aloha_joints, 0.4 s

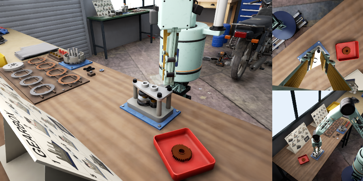R joints -29 34 117 0 30 -106, 616 322 976, -1 0 -100, 71 70 -1, 25. Torso joints 159. Base. Camera 1080 636 1245, -61 -61 -50, -69 72 -3
[-0.503, 0.592, 2.034, -0.002, 0.523, -1.848, 0.14, 0.159, 0.000, 0.000, 0.000]

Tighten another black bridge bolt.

[-0.513, 0.610, 2.040, 0.002, 0.494, -2.537, 0.14, 0.159, 0.000, 0.000, 0.000]
